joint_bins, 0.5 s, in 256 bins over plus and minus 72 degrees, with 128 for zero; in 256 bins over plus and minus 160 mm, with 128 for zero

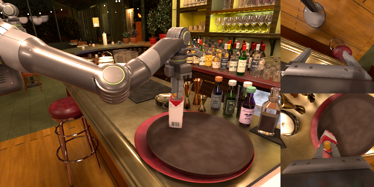R joints 33 62 72 -124 112 20, 503 -587 151, 0 0 -100, -48 -88 0, 26. L joints 4 144 137 -44 57 -149, 310 321 305, 0 0 -100, 0 100 0, 110. Torso joints 944. Camera -77 -886 414, 71 60 -37, 62 -78 -5

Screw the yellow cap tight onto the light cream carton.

128 128 127 127 127 199 47 128 128 128 128 128 128 255 128
